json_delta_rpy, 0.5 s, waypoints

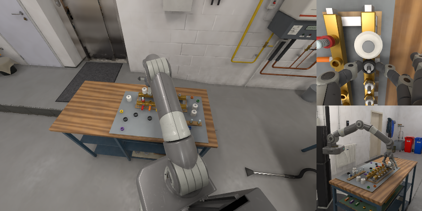R 754 -111 99, 1 0 -100, 85 -53 1, 28, tips 0 -27 175, 30 102 173, 0 24 177, -30 95 176. Base. Head -22 51. Camera 11 128 861, 58 -24 -77, -38 -92 0

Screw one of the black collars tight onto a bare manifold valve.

{"arm": {"position": {"x": -0.6, "y": 0.8, "z": 0.1}, "rotation": {"roll": 0.0, "pitch": 0.0, "yaw": -2.6}, "grip": 0.14, "thumb": {"thumb_x": 0.0, "thumb_y": 0.9, "thumb_z": -0.5}, "index": {"index_x": 0.0, "index_y": -4.0, "index_z": 1.9}, "middle": {"middle_x": 0.0, "middle_y": -1.6, "middle_z": -0.3}, "ring": {"ring_x": 0.0, "ring_y": 0.8, "ring_z": -0.1}}, "base": {"forward": 0.6, "left": 0.0, "turn_left": 0.0}}
